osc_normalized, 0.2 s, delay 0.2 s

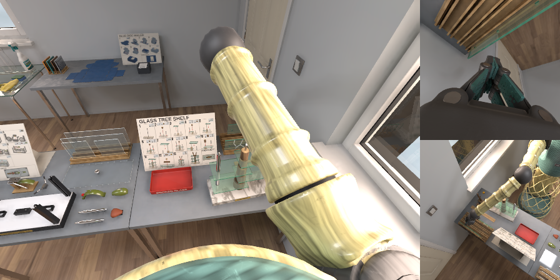R 890 -637 223, 22 -41 -89, 92 38 6, 0. Base. Head -23 45. Camera 126 -32 894, 65 -27 -71, -38 -92 0

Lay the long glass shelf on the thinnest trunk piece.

[0.018, 0.021, -0.018, -0.007, 0.088, 0.354, 0.73, 0.000, 0.000, 0.000, 0.000, 0.000]
